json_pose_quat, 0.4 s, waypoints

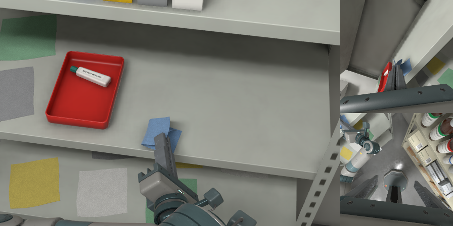R 441 43 271, 0 0 -100, 0 -100 0, 128. L 690 423 52, 50 85 -19, 44 -44 -78, 2. Camera 305 -107 997, 37 49 -79, 80 -59 1
{"right": {"position": [0.441, 0.043, 0.271], "rotation": [0.001, 1.000, -0.001, -0.001], "gripper": 0.128}, "left": {"position": [0.690, 0.423, 0.052], "rotation": [0.529, -0.770, -0.045, -0.352], "gripper": 0.002}}

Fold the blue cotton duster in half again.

{"right": {"position": [0.441, 0.044, 0.271], "rotation": [0.000, 1.000, -0.001, 0.000]}, "left": {"position": [0.697, 0.407, 0.030], "rotation": [0.642, -0.725, 0.089, -0.233], "gripper": 0.000}}
